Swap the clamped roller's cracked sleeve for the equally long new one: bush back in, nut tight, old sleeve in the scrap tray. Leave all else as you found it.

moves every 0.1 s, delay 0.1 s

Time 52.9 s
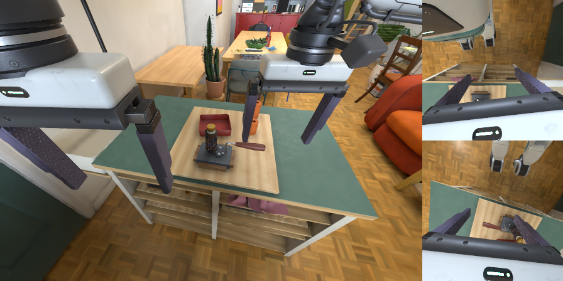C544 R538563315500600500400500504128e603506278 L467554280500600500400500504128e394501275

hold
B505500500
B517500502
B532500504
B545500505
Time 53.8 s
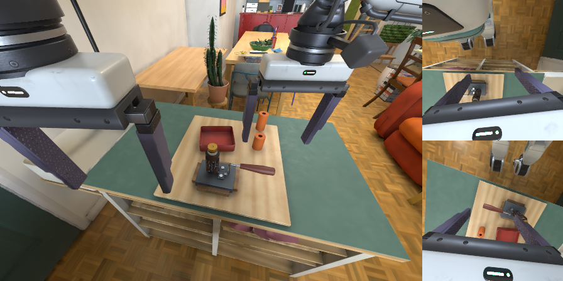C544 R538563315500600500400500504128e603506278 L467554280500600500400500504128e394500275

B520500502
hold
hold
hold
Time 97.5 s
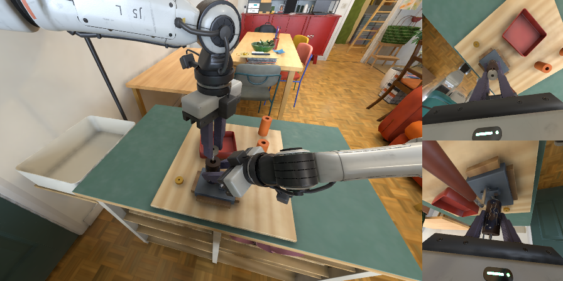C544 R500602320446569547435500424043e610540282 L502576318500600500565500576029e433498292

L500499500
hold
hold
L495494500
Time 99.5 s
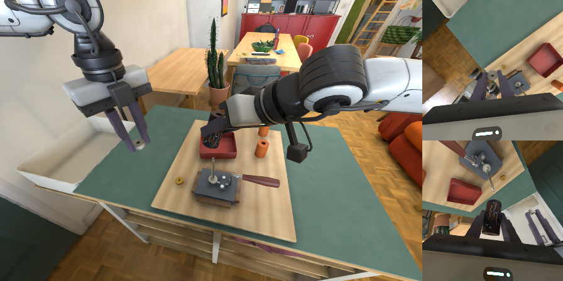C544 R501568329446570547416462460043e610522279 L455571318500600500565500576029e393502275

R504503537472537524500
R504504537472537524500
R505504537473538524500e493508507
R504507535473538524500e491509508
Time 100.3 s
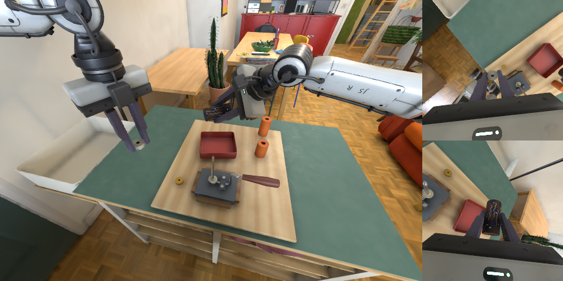C544 R504577361447571546500446584043e601534287 L455571318500600500565500576029e393502275

R502532517473538524500
R501533513473537523500
R501532510475534522500
R501528507484522514500
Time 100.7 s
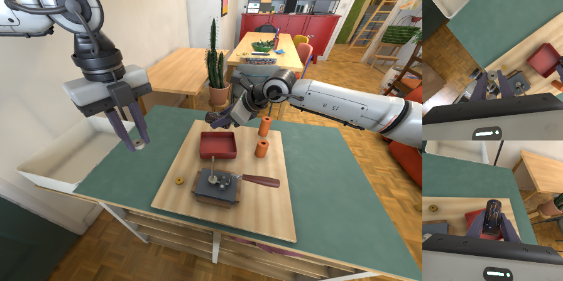C544 R505592368447572545559492581043e598544289 L455571318500600500565500576029e393501275

R501522505493509506500
R501517504
R501513503
R501507502
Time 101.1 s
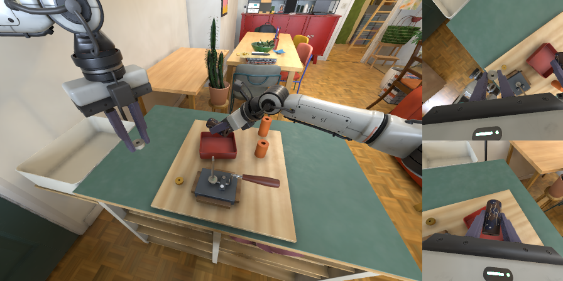C544 R505600370447572545565501576043e597548289 L455571318500600500565500576029e393502275

R500502500
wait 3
R500499500
hold
R500498500
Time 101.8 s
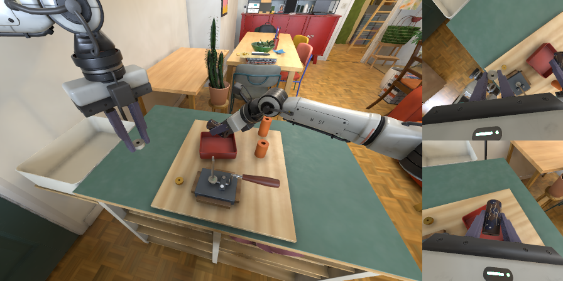C544 R505601370447572545565500576043e597549289 L455571318500600500565500576029e393502275

hold
hold
hold
R500510500e500500500
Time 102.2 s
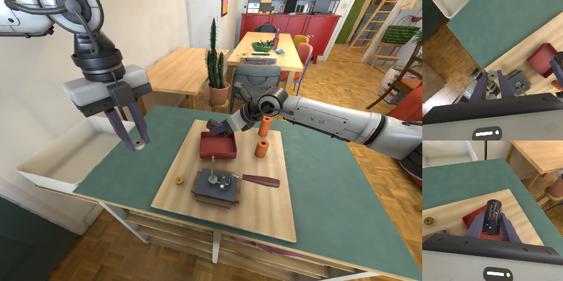C544 R505600370447572545565500576043e597548289 L455571318500600500565500576029e393502275

R500522500e498507500
R499528500501501500500e498512499
R500530500
R500526499500500500500
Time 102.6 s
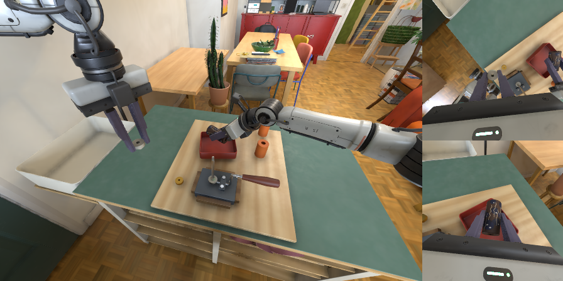C544 R505609370447571546566500576043e596551289 L455571318500600500565500576029e393501275

R501521499
R500515500
R500510500
R500504500
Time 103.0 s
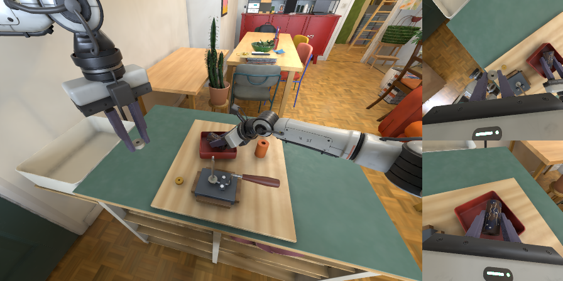C544 R505619370447572546565500576043e595556289 L455571318500600500565500576029e393501275

hold
hold
R500500500500500500516
hold
hold
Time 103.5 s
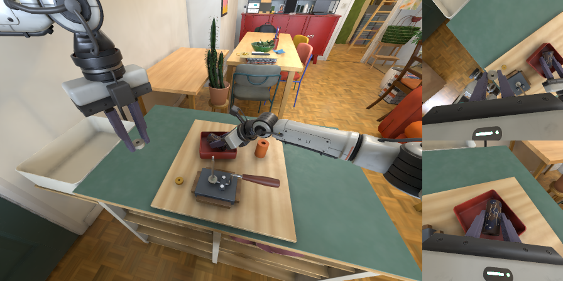C544 R505619370447572546565500576043e595556289 L455571318500600500565500576029e393501275

hold
R500498499
R502491498
R504483497
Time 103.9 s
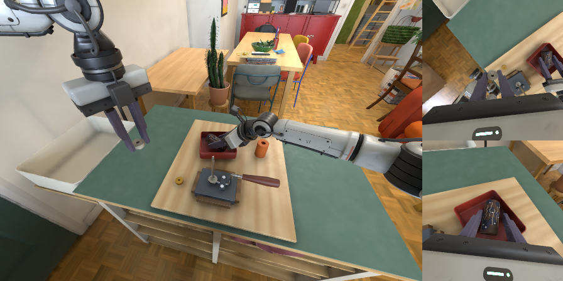C544 R505618369447572546565500576059e595556289 L455571318500600500565500576029e393501275

R505478496
R507474496500501500500
R515470498500504500500
R526469500500508500504
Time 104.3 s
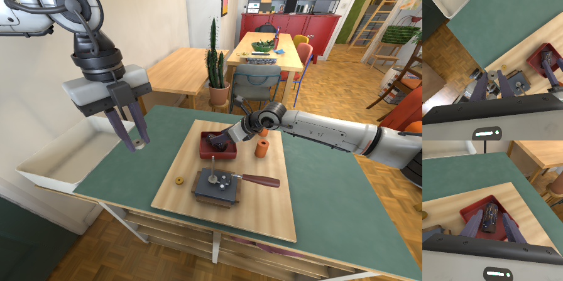C544 R508608368448571547567500575059e599552288 L455571318500600500565500576029e393501275

R538476505500514500500
R547484510500521500512
R552492512501524501500
R553496512501525501517e517495487
